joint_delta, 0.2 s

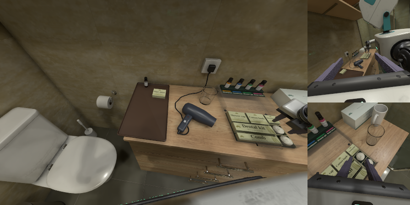R joints 101 116 -107 129 -133 83 91, 283 -612 84, 21 -52 -83, -96 -28 -6, 51. L joints 1 45 56 126 -35 92 -31, 249 255 383, 18 -98 -7, -98 -17 -9, 128. Torso joints 371. Base. Camera 148 -13 488, 66 -11 -74, -17 -99 0

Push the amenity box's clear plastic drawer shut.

R487607539543577426287500 L500499500500500500500500 B500500500
